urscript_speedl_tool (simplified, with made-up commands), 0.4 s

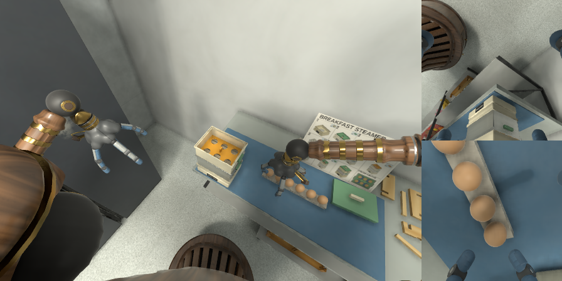R 349 780 386, 8 98 16, -98 5 19, 154, tips 0 -124 168, 115 0 171, 0 50 179, -50 0 179. L -379 599 405, 27 96 3, -76 20 62, 195, tips 0 110 179, 110 0 179, 0 -110 179, -110 0 179. Base. Camera 1694, 0 79 61, 100 0 0

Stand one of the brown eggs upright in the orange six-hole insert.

right: speedl(in_tool([0.002, 0.002, 0.012, 0.00, 0.00, 0.00]), a=5)
right: rq_move(46)
right: set_thumb([0.000, -0.013, -0.005])
right: set_index([0.009, 0.000, -0.004])
right: set_middle([0.000, 0.000, 0.000])
right: set_ring([0.000, 0.000, 0.000])
left: speedl(in_tool([0.000, 0.000, 0.000, 0.00, 0.00, 0.00]), a=5)
left: rq_move(0)
left: set_thumb([0.000, 0.000, 0.000])
left: set_index([0.000, 0.000, 0.000])
left: set_middle([0.000, 0.000, 0.000])
left: set_ring([0.000, 0.000, 0.000])
set_base([0.000, 0.000, 0.000])
